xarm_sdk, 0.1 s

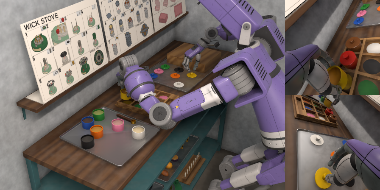R 442 -322 54, 1 0 -100, 71 71 1, 20, tips 15 29 125, 24 64 125, 6 64 125, -10 40 66. L 611 109 79, 1 0 -100, -71 71 0, 48, tips 15 -14 124, 24 -77 125, 6 -78 125, -10 -43 56. Base. Camera -151 1377 924, 40 -76 -51, -88 -47 1
right.set_servo_cartesian([442.3, -321.6, 53.7, 179.5, 0.1, 134.9])
right.set_gripper_position(175)
right.move_thumb(15.0, 29.3, 124.6)
right.move_index(23.6, 64.0, 125.1)
right.move_middle(6.0, 64.2, 125.2)
right.move_ring(-9.9, 40.1, 66.0)
left.set_servo_cartesian([610.6, 108.8, 79.1, -179.8, 0.3, -135.0])
left.set_gripper_position(427)
left.move_thumb(15.0, -14.5, 124.3)
left.move_index(23.9, -77.2, 125.3)
left.move_middle(5.8, -78.1, 125.0)
left.move_ring(-9.9, -42.7, 55.6)
base.move(0.0, 0.0, 0.0)

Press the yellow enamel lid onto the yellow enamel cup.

right.set_servo_cartesian([439.8, -327.5, 46.0, 179.8, 0.0, 134.9])
right.set_gripper_position(174)
right.move_thumb(15.2, 29.7, 124.2)
right.move_middle(6.0, 64.4, 125.2)
right.move_ring(-9.9, 40.2, 65.3)
left.set_servo_cartesian([609.5, 103.1, 72.0, -179.8, 0.3, -136.8])
left.set_gripper_position(295)
left.move_thumb(15.9, -32.6, 121.3)
left.move_index(22.7, -67.1, 123.5)
left.move_middle(6.5, -70.1, 123.2)
base.move(0.0, -0.2, 0.0)
